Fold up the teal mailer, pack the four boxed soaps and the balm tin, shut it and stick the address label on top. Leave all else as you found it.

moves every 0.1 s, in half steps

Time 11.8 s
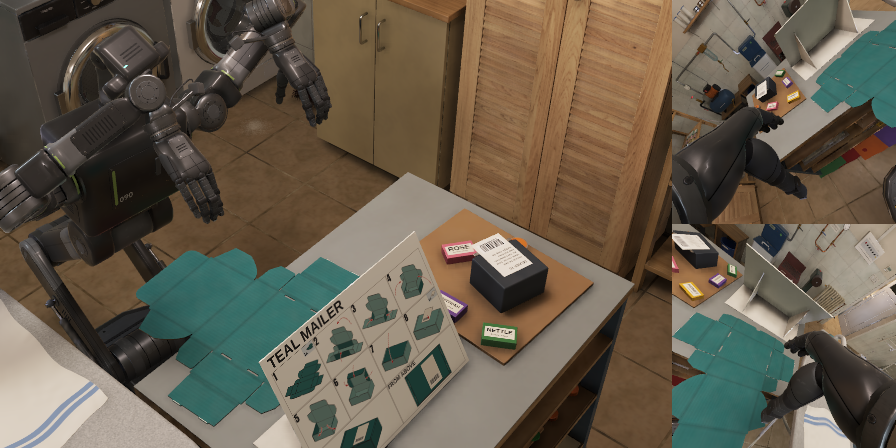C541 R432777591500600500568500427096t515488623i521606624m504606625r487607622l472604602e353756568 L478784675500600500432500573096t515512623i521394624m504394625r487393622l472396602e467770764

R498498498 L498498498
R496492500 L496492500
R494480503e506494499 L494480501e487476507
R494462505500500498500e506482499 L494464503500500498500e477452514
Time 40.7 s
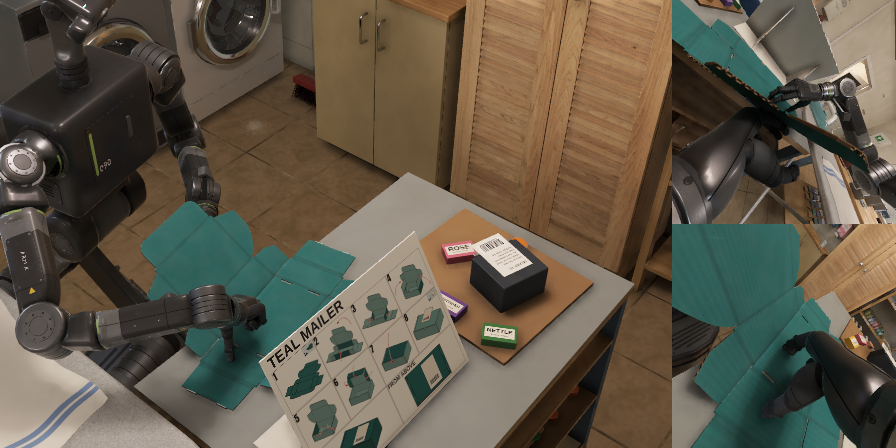C541 R449849566508600498534499594092t515493624i523600625m506599624r490541566l479539560e365811538 L420836610451500413415481549050t515486624i523421625m507420625r490460566l479461559e402846738

Rt500502500 L569416462514500525500e536530409
L582422453516500527500i501500500e561526394
Ri502498501 L548460472e541512440
Rt500503501m501500502 L494506505500500496500
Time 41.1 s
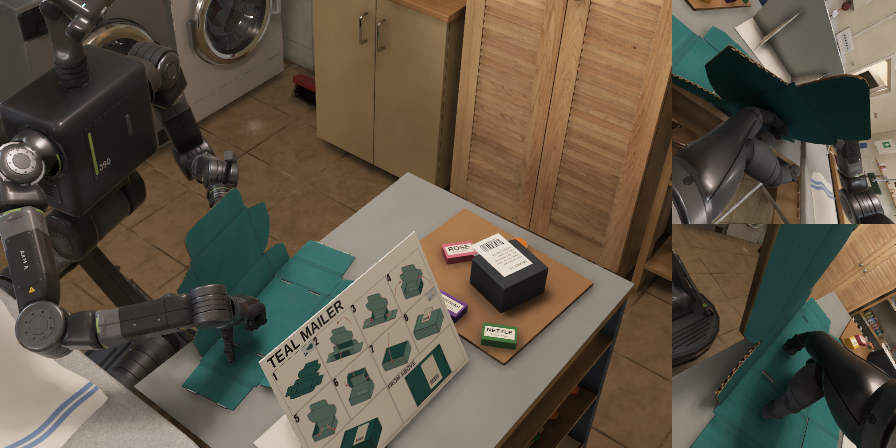C541 R449849566508600498534499594092t516492624i523600625m506599624r490541566l479539560e365810538 L433821603451499413419464546050t515486624i524421625m507420625r490460566l479461559e410851721

L454544528493500485500i501499500
Rt498504501m500500502 L450550530490500481500
L460546524490500483500
Ri501498500 L469544517491500485500
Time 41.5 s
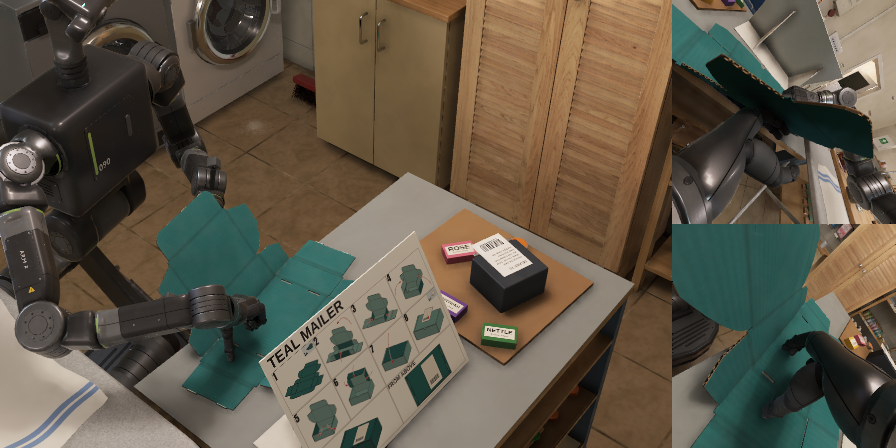C541 R449849566509600499534498594091t515493624i524599626m506599625r490541566l479539560e365811538 L424830609451500413415476548050t515486624i524421625m507420625r490460566l479461559e402848733

R498496498t499505501 L481530510
R498456496498500504500 L492516505
R500438482506524505500 Li500499500
R499448460517558509500t500499500i499501500m500500499
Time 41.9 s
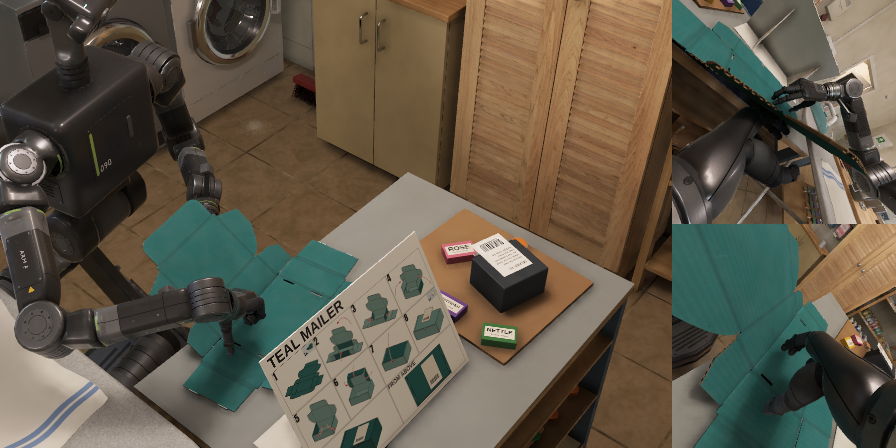C541 R448842564506600499538498592086t514497625i525598625m507600626r490541566l479539560e364808537 L421834610451500413415481548050t515486624i524421625m507420625r490460566l479461559e401847737

R495470444525584510500t501497499
R493480440529592510500i499501500
R493484438529596510500 L500498500i499500500
R491490441529594512500e427488486
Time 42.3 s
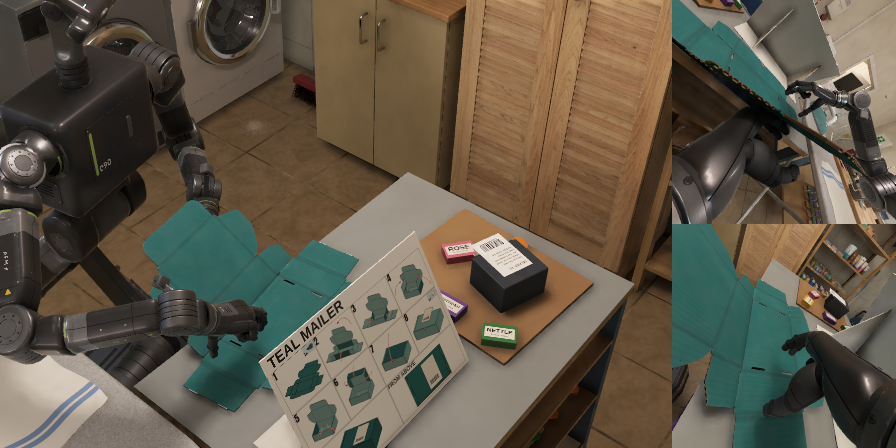C541 R447837554503599515584489553090t515494624i524599625m507600625r490541566l479539560e352808533 L421834610451500413415480548051t515486624i524420625m507420625r490460566l479461559e401847737

R487500445529594512500e427484488
R482510449529592510500
R476518452527594510500
R476520452527592510500
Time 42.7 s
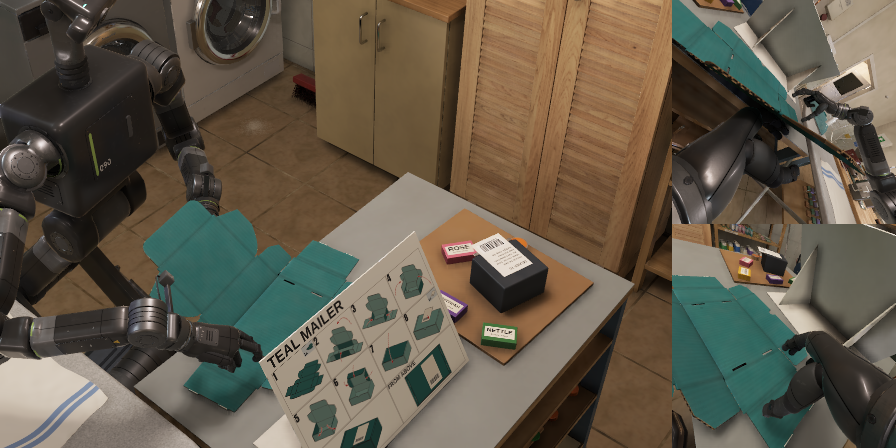C541 R444839543511595530599492490090t515494624i524599625m507600625r490541566l479539560e337805532 L421834610451500413415481548051t515486624i523420625m507420625r490460566l479461559e401846737

R481528462523576508500
R488540473517554507500 Li501501500
R495552488510528505500 Li501501501
R500560496504512502500
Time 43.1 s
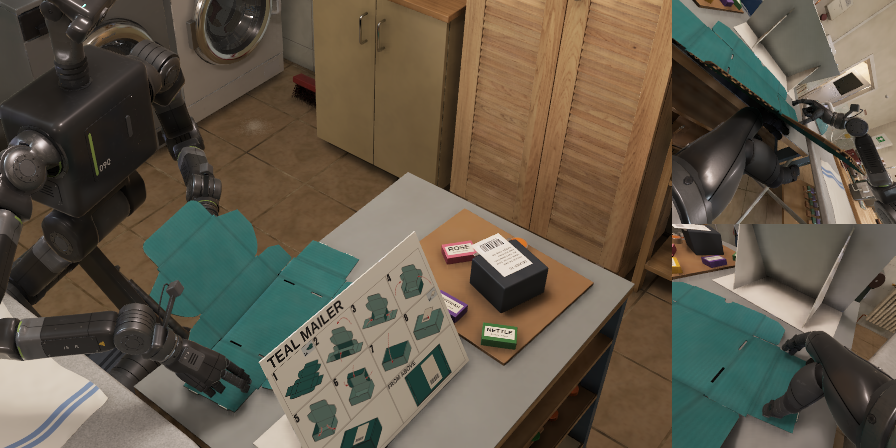C541 R441846537520591535588499452090t515494624i524599625m507600625r490541566l479539560e331806533 L421834610451500413415481548050t515486624i524421626m507420625r490460566l479461559e401846737

R502548500 L517478488503500506500
R498534504 L537448469509500515500
L560430449514500523500
Rt499500500 L571436440516500525500i500500499
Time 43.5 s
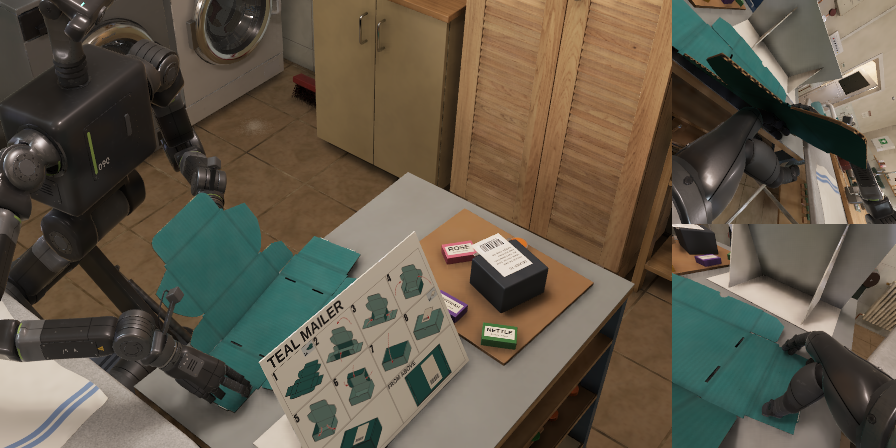C541 R441848537523591534587497450089t516494624i524599625m509598624r490541566l479539560e331807533 L426826605451500413417471547050t515486624i524422626m507420625r490460566l479461559e403850726

Rt498500500m496502502 L575450433514500527500i500499499e581512391
R499530506m496503502 L577462433514500525500e603492409
Rt497501501 L558476449512500519500i500498500e583486439
Rt496501501m495504503 L530488475
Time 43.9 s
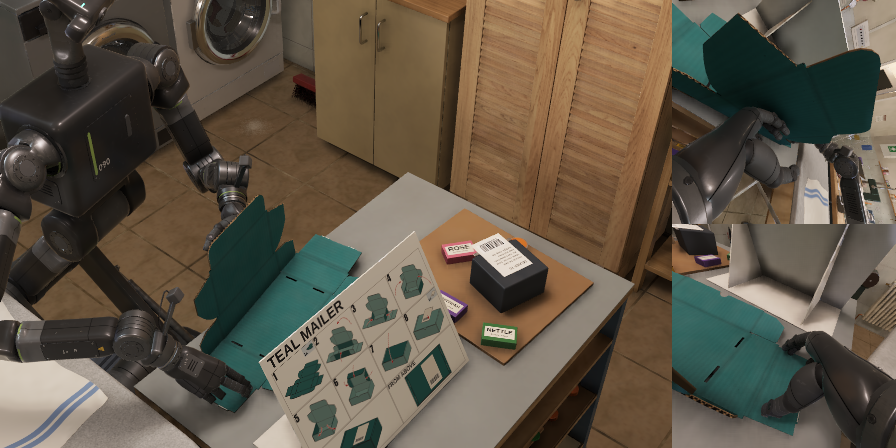C541 R442848536524591534587496450089t517494624i524599625m509597624r490541566l479539560e331807533 L440818593451500413423454544050t515486624i524421625m507421625r490460566l479461559e420850708

Rm494505502 L509500493
Rm494506502 Lm500500501
Rt496500499m493506502
L513502491502500502500
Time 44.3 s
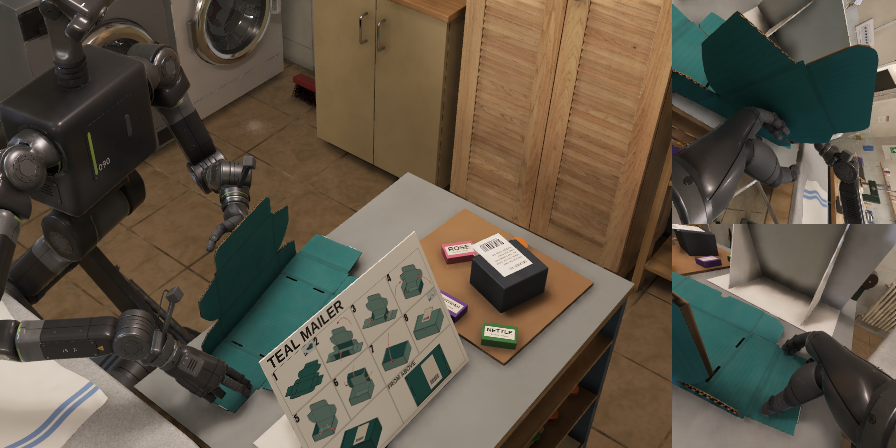C541 R442848537524591534587495450088t516495625i524599625m508598625r490541566l479539560e331807533 L440818593451500413423453543050t515486624i524421625m506421626r490460566l479461559e421850707

Rt496500499m493506502 L541504466507500511500e550484478
L571506444512500523500e583468457
Rm494506501 L593508434519500534500e606450449
Rt495499499 L585512442521502538500m500499499e590450452
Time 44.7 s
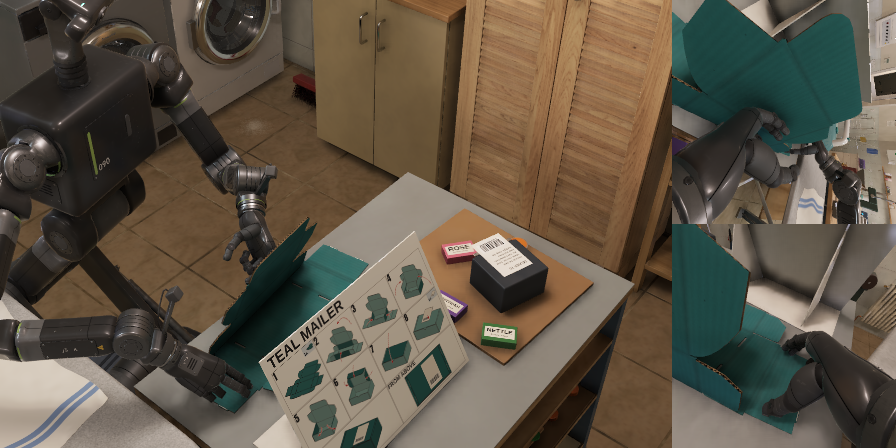C541 R442848537525591533586495450089t516495624i524599625m506599626r490541566l479539560e331807533 L451819584451499413431439539050t515486624i524421625m506422626r490460566l479461559e434844700

L559524465519500532500m500498499
L534536481516500525500
Rt495500500m495507501 L519542490514500521500
Rt495500500 L519542488512500519500
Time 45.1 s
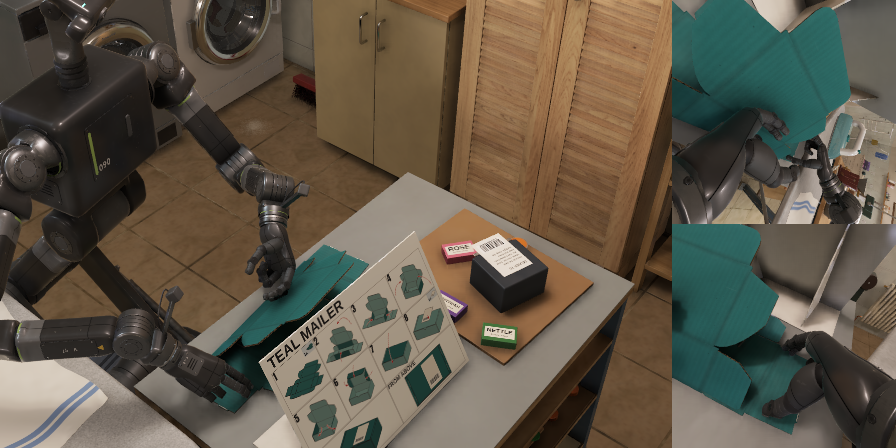C541 R442848537525591533586495450089t516495624i524599625m506599625r490541566l479539560e330807533 L460824580451499413444423532050t515486624i524421625m507422625r490460566l479461559e442840695

L521544488512500521500e516488495
L519544488512500519500m499495500
Rt494498500 L513538491509500513500m498492501
L500518498502502502500m498489501
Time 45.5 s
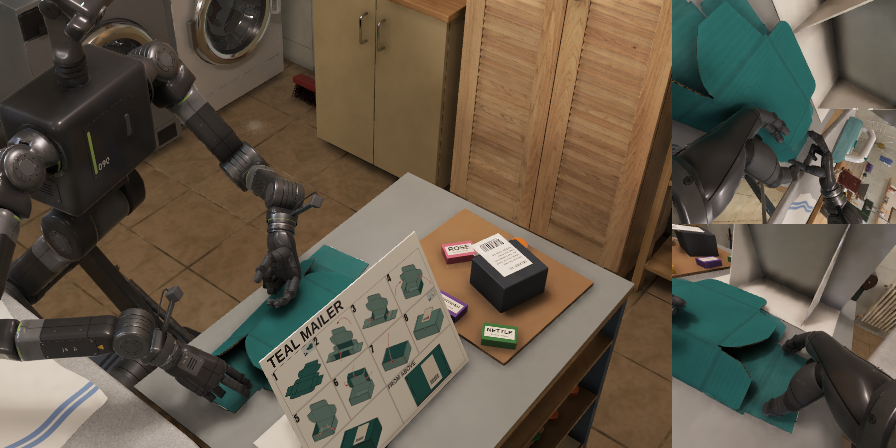C541 R442848537525591533586495450089t516496625i524599625m506600625r490541566l479539560e331807533 L463828578451500413452416527046t515486624i524421625m508428625r490460566l479461559e445838693

L481478510488502481500m498487501
Rt494498499 L462448525477502462500m497487500
Rt497500500i500499500m498502501 L444444551470500452500m497490499
Rt499505501i500497501m500498501r500500498l500500498 L434460572470500452500
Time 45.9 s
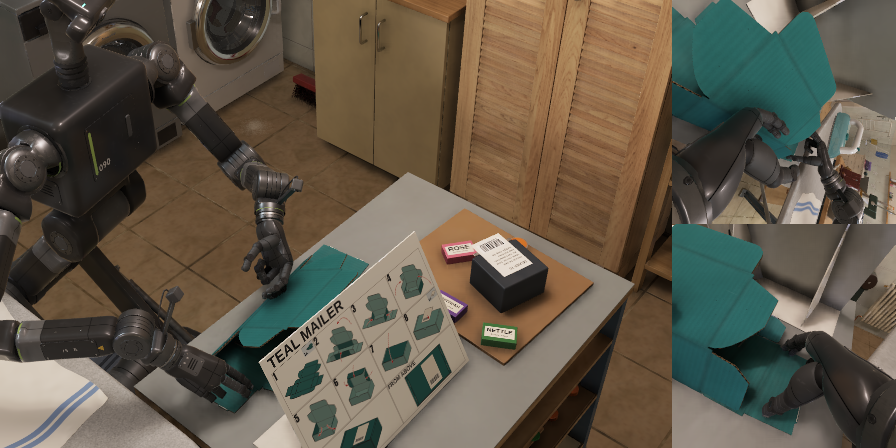C541 R442848537525591533586495450089t515494625i524599625m506598625r490541566l479539560e330807533 L456821583451501413436432536053t515485624i524421625m505415625r490460566l479461559e441841699

Rt500508502i500496501m500496501r500500497 L429478584475500462500m500499500
Rm499496501r500500497l501500497 L435486580481500471500m500502500
Ri500498500r500500497 L451494554488502481500m501504500
Rr500500497l501501498 L464502529491502487500m501506500
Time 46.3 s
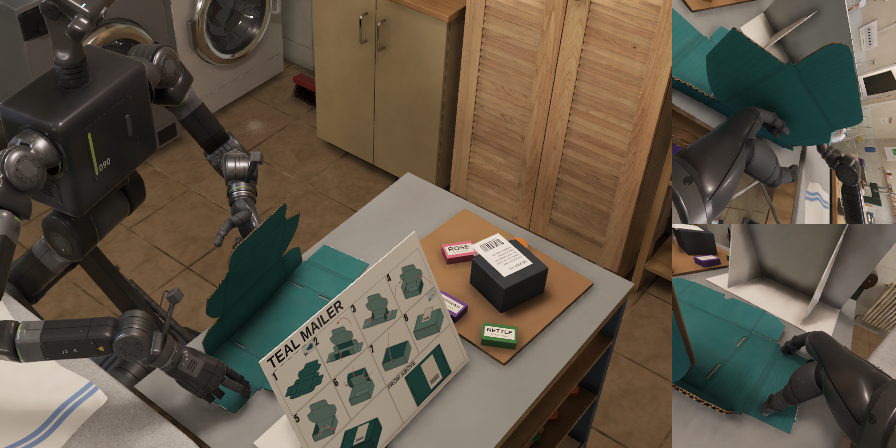C541 R441848536524591534586496450086t518495625i524595626m509599624r490541563l479540557e330807533 L443818597451501413423453543053t515486624i524421625m505415625r490460566l479461559e431845716

Rr500500497l501500498 L473506516493502493500m501505500
Rr500500497l500500498 L476502528493500493500m501503500e480500542
Rt497506501i500501500m497496502l500500498 L484482572493500491500
R499524506t497505501m497497502r500501497l500500498 L502466612495500488500
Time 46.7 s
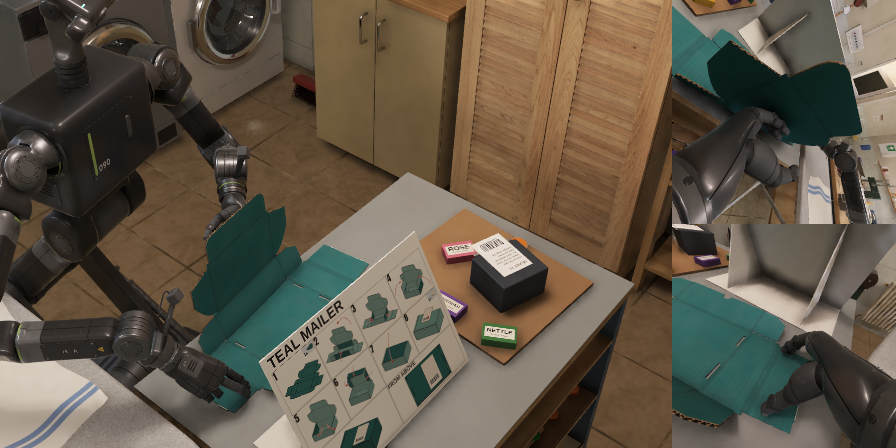C541 R441848536524591534586496450087t518495625i524595626m509599624r490540559l479540554e331807533 L438817605451500413420460545051t515486624i524421625m506420625r490460566l479461559e427845726

R503508506i500501500r500501498l500501498 L533458630499502488500
R506490503r499501499l500501499 L559462621501504490500
R508474501t498505500i500499500m497496501r499501500 L572464614503504490500
R510460499502498504500t500506500i500498500m499495500r500501499l500501499 L571468606503506492500e532334632
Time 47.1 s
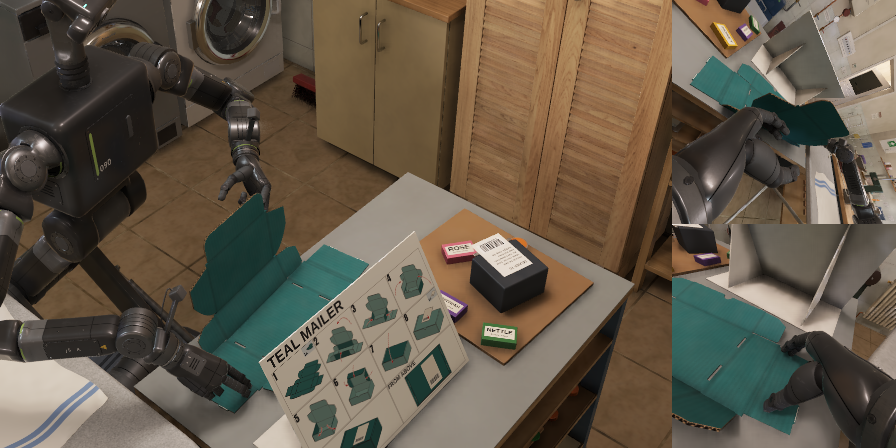C541 R442846537521591535587499450080t515501626i524595626m506596626r490542558l478541552e332807533 L447810629450504413418465546050t515486624i524421625m506420625r490460566l479461559e434824755

R510452501498490500500t500494498i500504499m500503499r500499506l501498506 L573468596505506490500e519344601
R511456507494480499500m500504500r500500506l500498505 L575470576505506488500e503400558
R513468515488460497500r500499504 L578474537509510485500e512478505
R518476525481438494500r500500502l500500502 L578480499515514483500e534542455
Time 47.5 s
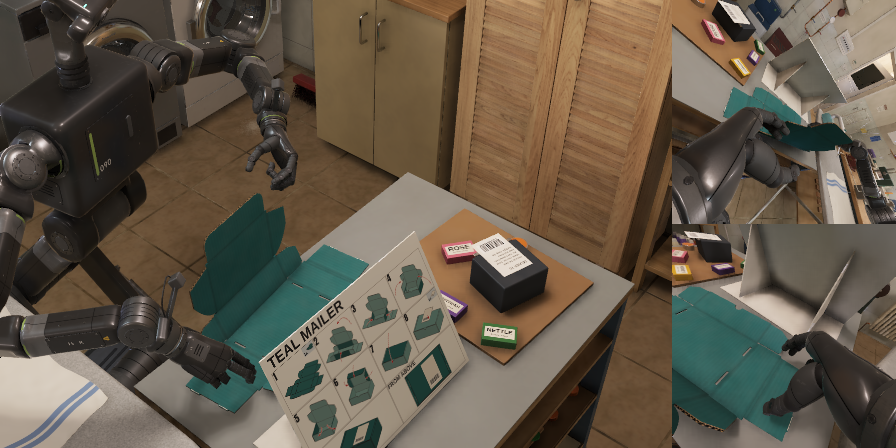C541 R444838538517593534593496463088t515496625i524599625m506599625r490541563l478539557e335804531 L461805645447513416417470548050t515486624i524421625m506420625r490460566l479461559e436803768

R523484530477422492500r500500502 L580484471519518482500e559562421
R525486536475414492500r500500502l501500502 L585488461520518480500e576540409
R524484540473408490500r500500502 L588492454524520476500e586516402
R520490544471404488500r500499501 L584504447529522469500
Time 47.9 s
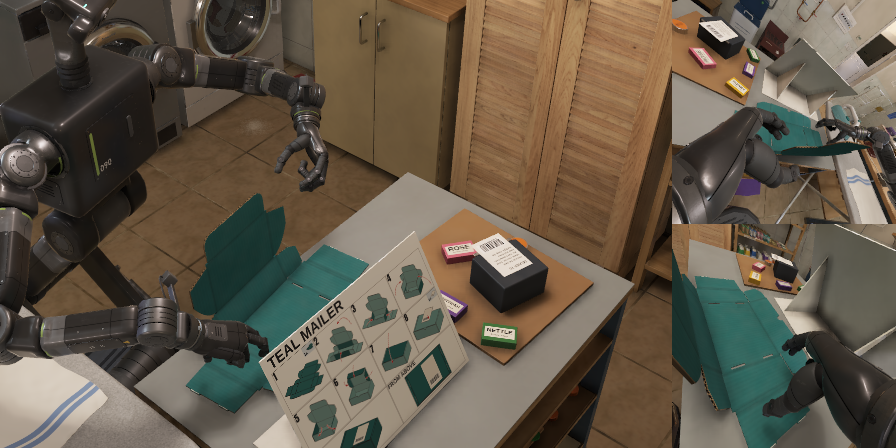C541 R448835544506597524598489519089t515495624i524599625m506599625r490541565l479539559e346805532 L477804639440531427420474555050t515486624i524421625m506420625r490460566l479461559e450811752

R514496547471404488500 L576518431535528461500
R508506549471404488500 L565542412542534450500
R502516550471406488500 L555558397547538446500
R500518550471406488500 L551568389551538441500
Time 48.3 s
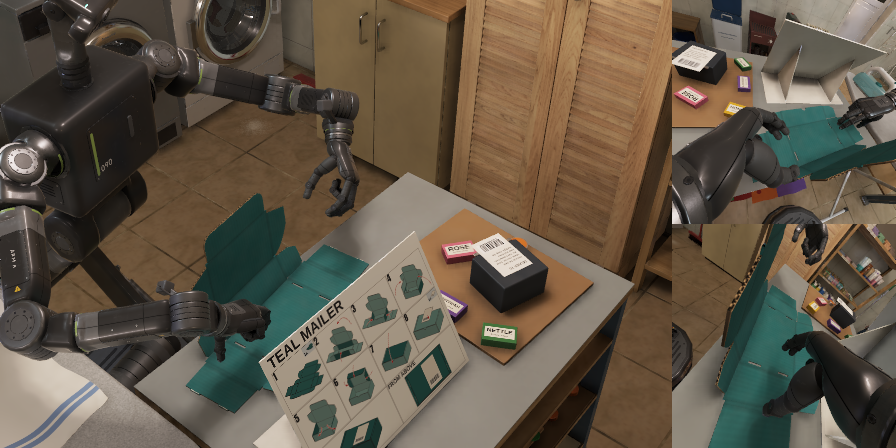C541 R450836553503600507565493576089t515495624i524599625m506599625r490540566l479539559e360806534 L491812624440566454428480566050t515486624i524421625m506420625r490460566l479461559e467808725

R500514542475422490500 L542556408544532450500
R500506524486456495500 L522532448525518470500
R497502508496486498500
R496496504
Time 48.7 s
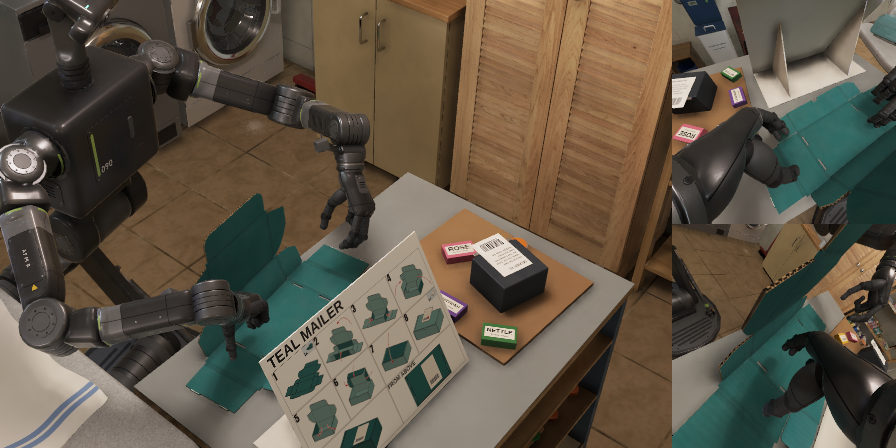C541 R451839558507600498533500594089t515495624i524599625m506599625r490540566l479539559e368805536 L498821612452585479434481573050t515486624i524421625m506420625r490460566l479461559e473803707

L498498504498498498500
hold
hold
L498498500
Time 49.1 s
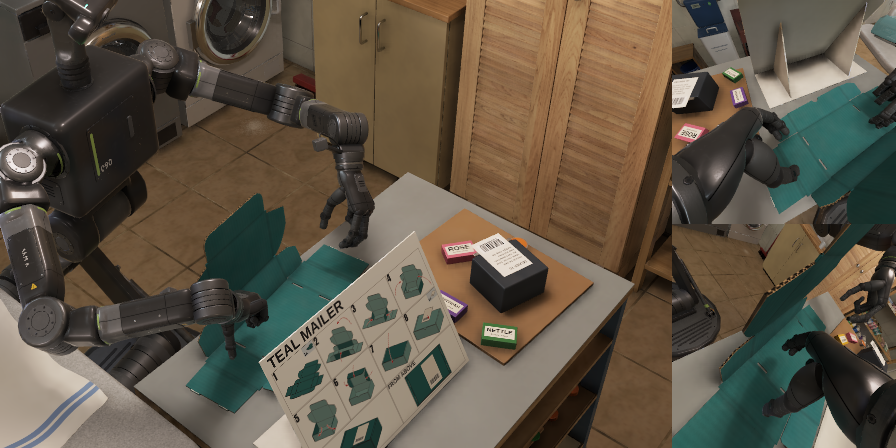C541 R450838559507600498533500594089t515495624i524599625m506599625r490540566l479539559e368805536 L498821612453585478434482573050t515486624i524421625m506420625r490460566l479461559e472803708

L494498503
hold
hold
hold
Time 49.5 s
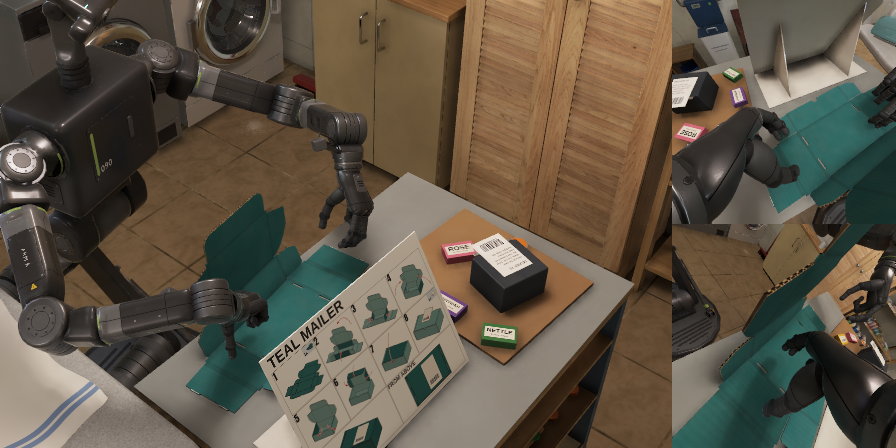C541 R450838559507600498534500594089t515495624i524599625m506599625r490540566l479539559e367805536 L497821612453585477433482573050t515486624i524421625m506420625r490460566l479461559e472803708

R499504506500502500500t500498500i500502500m500502500 L505506467503508492500t500498500i500502500m500502500
R499510512500506500500t500495499i500501501m500505500 L512514433509514483500t500496500i500505500m500505500
R497516516500506500500i500502500 L514520408510518477500t500496500i500505500
R497516516500506500500i500503500 L514520410510518475500t500496500i500505500m500504500
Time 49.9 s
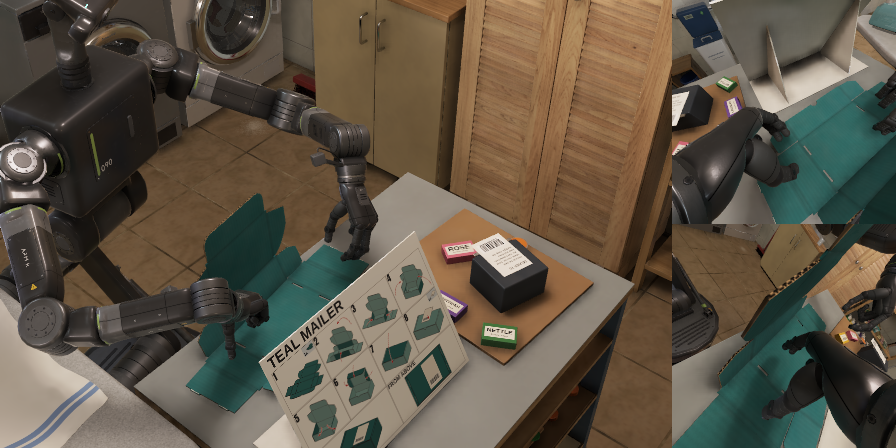C541 R451840560507600498536500593096t515491624i524602626m506603626r490540566l479539559e367807537 L500824602459590485438485577043t515483624i524425625m506424625r490460566l479461559e473801696

R497514516500506500500 L513520415510518475500t500497500m500503500
R500512518500506500500 L515520414510518475500m500501500
R498512518500506500500 L514522412512518475500t501490499i499506499m500505499r500500498l500500499
R498514518500506500500 L515522418510518475500t500499500i500501500m500501500r500500499l500500501
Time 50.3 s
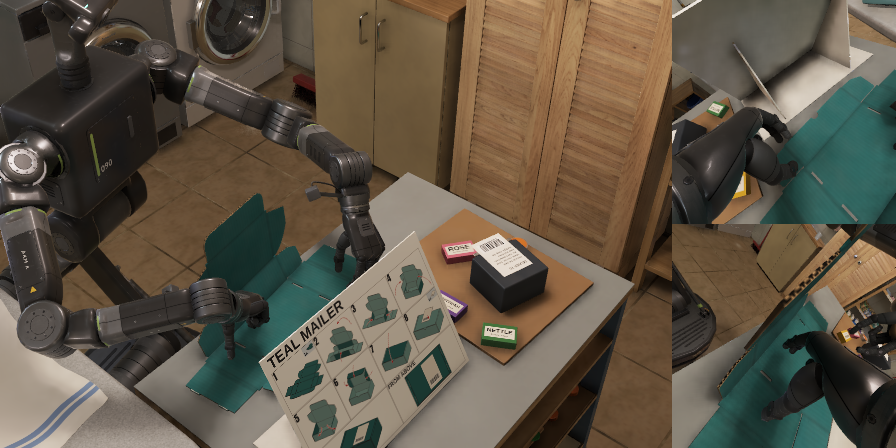C541 R450843563506600497540500592096t515490623i524604625m506604625r490540566l479539559e366809537 L504829585472596496446488583034t515478624i524429625m506428625r490460566l479461559e471795677

R499520510 L509530447t500493499i500503499m500504499r500500499l500500499
R499530506 L506542477501504492500t499504501i500497501m500498501r500500501l500500501
R500534504 L506548499
R501532506 L504550502m500498501
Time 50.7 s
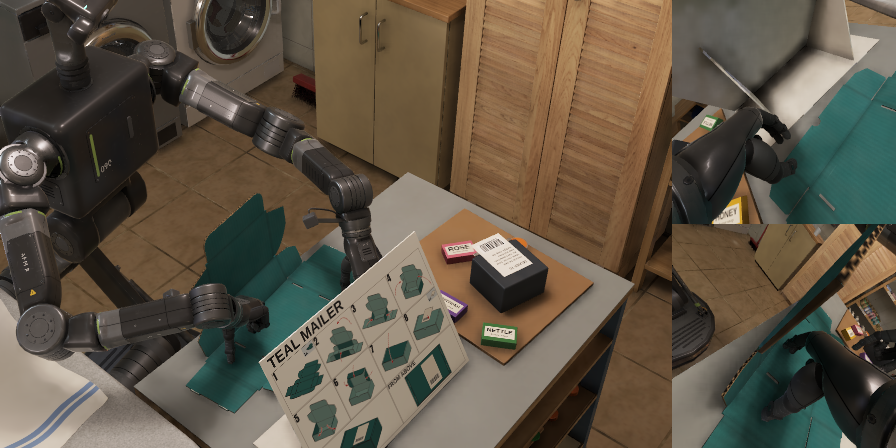C541 R450848565507600498541499591096t515490623i524604625m507603625r490540566l479539559e365811538 L506836578479598500450489586034t515477624i523428626m506428625r490460566l479461559e467794668

R498526502 L504554500i500499500
Rm499502501 L502554498
L485528513496500502500
Rm499503501 L464496529493500507500e518534567
